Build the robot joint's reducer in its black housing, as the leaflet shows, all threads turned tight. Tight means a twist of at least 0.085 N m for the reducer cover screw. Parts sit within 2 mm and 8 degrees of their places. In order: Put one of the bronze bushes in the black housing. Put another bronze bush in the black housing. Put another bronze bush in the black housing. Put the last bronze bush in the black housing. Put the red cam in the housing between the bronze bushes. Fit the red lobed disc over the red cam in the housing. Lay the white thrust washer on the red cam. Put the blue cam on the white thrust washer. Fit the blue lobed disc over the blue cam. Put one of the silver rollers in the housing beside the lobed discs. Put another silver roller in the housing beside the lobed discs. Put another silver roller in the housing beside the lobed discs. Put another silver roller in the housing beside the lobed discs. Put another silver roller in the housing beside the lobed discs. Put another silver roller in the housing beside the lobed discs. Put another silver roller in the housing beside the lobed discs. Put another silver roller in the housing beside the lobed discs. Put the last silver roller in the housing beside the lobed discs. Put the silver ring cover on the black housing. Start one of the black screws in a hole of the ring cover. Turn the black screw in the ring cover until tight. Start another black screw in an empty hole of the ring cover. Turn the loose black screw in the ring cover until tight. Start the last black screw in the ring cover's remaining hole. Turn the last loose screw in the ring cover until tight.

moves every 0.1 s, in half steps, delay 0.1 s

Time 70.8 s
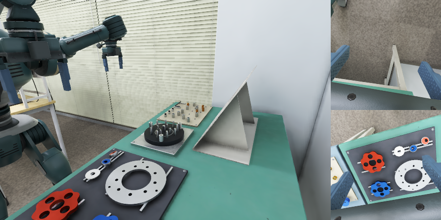C521 R423531358501600500550500587110e369485306 L419539530500600500550500587110e445485460

hold
B500501500
B501504500
B502508501
B504512501
B505516501
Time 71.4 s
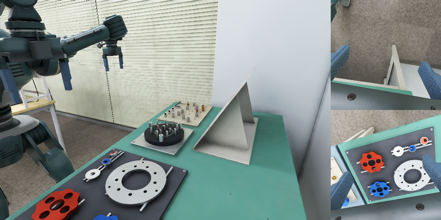C521 R424531359501600500550500587110e370485307 L420539531500600500550500587110e447485461

B506520501
B506523502
B507526502
B508529502
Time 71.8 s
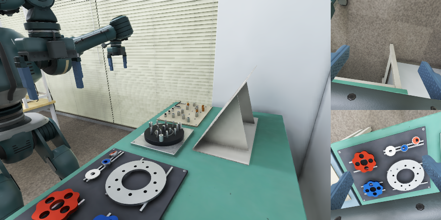C521 R430531365501600500550500587110e377485312 L425539537500600500549500587110e452485467

B509532502
B510535502
B510537503
B511538503
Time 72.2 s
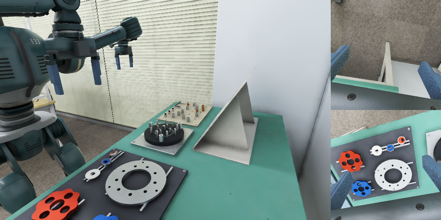C521 R438531374501600500549500587110e387485322 L433539546500600500549500587110e462485477

B511539503
B511539502
B511540503
B511540503
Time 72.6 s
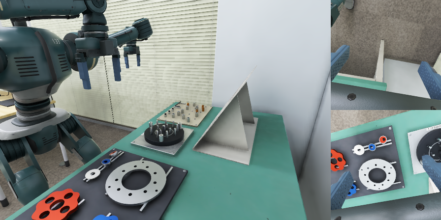C521 R452531388501600500549500587110e400485334 L445539560500600500548500588110e473485490

B511540503
B511539502
B511537503
B510536503
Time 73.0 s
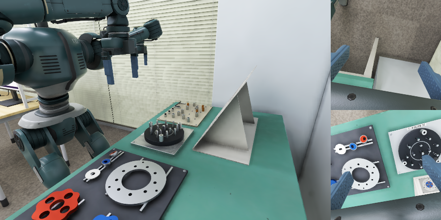C521 R465531401501600500548500588110e413485347 L457539573500600500548500588110e485485503

B509533502
B509531502
B508529502
B507526502
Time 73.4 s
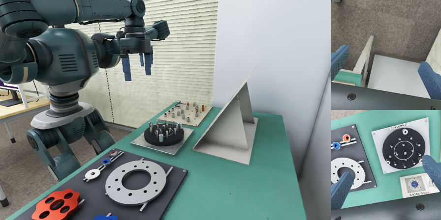C521 R475531412501600500547500588110e424485358 L466539584500600500547500588110e495485514

B506522501
B505518501
B504514501
B503511501
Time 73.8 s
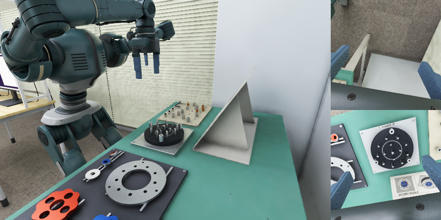C521 R483531420501600500547500588110e431485365 L472539591500600500547500589110e502485522

B502507501
hold
hold
hold
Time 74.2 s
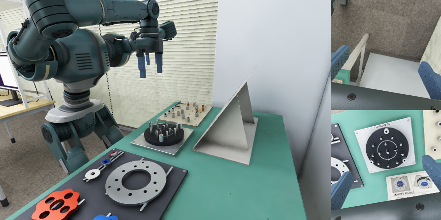C521 R485531423501600500547500588110e434485368 L475539594500600500546500589110e504485525

hold
L500500502
L498496502502502502500
L497494504505502505500
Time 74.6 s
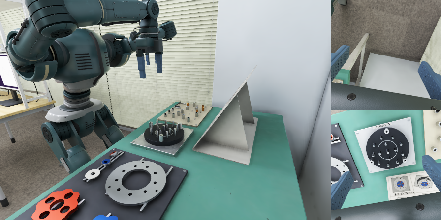C521 R485531422501600500547500588110e434485367 L474539594500600500546500589110e504485525

L497492506507504505500
L495488507507504507500e505514495
L492486509508504510500e507522495
L492484511510506510500e508522491
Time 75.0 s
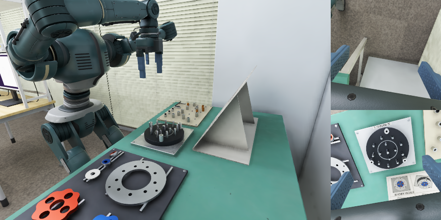C521 R485531422501600500547500588110e434485367 L473537595496600504548499588110e504487523

L492480511512508512500e506520489
L492476513514508515500e506522489
L492472513515508517500e508532487
L492470513517510519500e509536485
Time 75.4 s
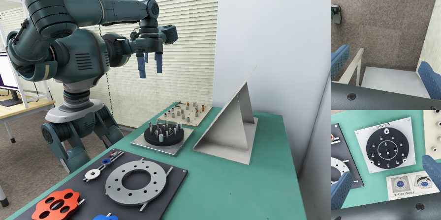C521 R485531422501600500547500588110e434485367 L472534597489599511552496585110e506491521

L494466511517512519500e509538483
L496462511519512521500e507538481
L498460510520512524500e505540483
L501458508520514526500e505548483
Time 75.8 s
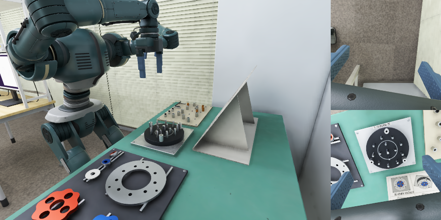C521 R485531422501600500547500588110e434485367 L470526600476593526560493580110e507499518

L503452507522514528500e505554485
L506450503523516530500e501552480
L510448500523516532500e499556482
L517448495522516534500e496564485
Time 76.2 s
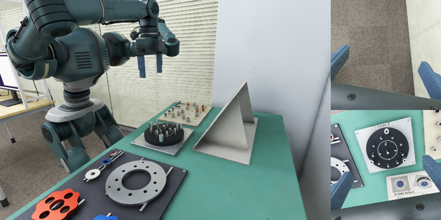C521 R485531422501600500547500588110e434485367 L471517601463584541568494573110e508509514

L524444492524518537500e494564487
L527446486523518541500e490568486
L534446481525518543500e486572487
L541450475525518543500e480576486
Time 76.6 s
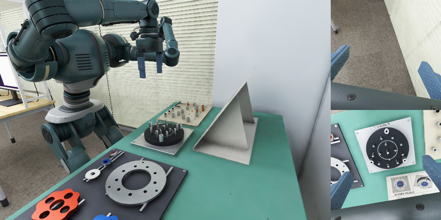C521 R485531422501600500547500588110e434486368 L475505599449561561578503562110e507523511

L546454469525520545500e476578488
L551458462524520547500e471578491
L558466455524518549500e465580492
L564474448525518553500e458582495
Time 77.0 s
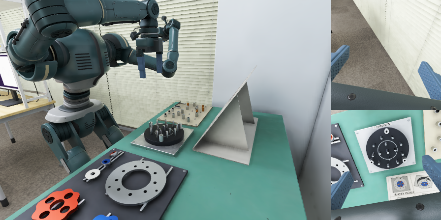C521 R485531422501600500547500588110e434485367 L485495593444531577583519552110e502539509

L567482443525518555500e452582498
L572492435527518555500e445582501
L578504426527520555500e439580502
L597522409524526559500e433578501
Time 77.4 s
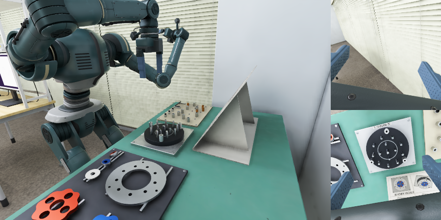C521 R485531422501600500547500588110e434485367 L499490581450494587578542547110e492555508

L621540387519540554500e437564491
L636550369507552542500e451540479
L634552359497558530500e471518469
L624552347490560525500e484506465
